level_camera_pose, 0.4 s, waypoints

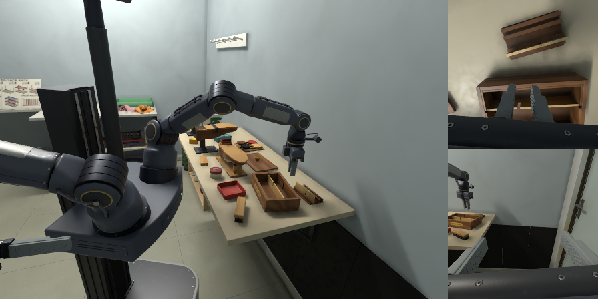R -220 267 201, 95 7 30, 31 -16 -94, 110. L 305 427 822, 5 100 3, -3 3 -100, 22. Base. Camera 1358, 2 38 92, 100 -5 0
R445567300595507530531484406110 L576607456505600503497503400022 B500500500

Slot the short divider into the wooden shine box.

L581607458508599488455493411022
